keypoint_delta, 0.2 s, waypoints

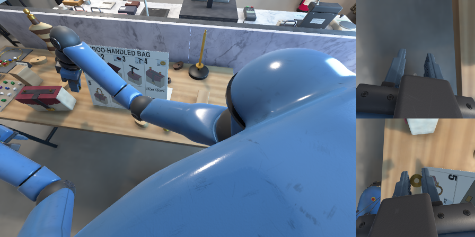R -457 440 407, -45 89 -6, -13 0 99, 23. L -687 536 182, -30 93 21, 47 -5 88, 36. Base. Head -39 61. Camera 1459, 0 87 49, 100 0 0

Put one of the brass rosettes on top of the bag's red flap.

R500500500497499523503500478 L500500500 B502503498
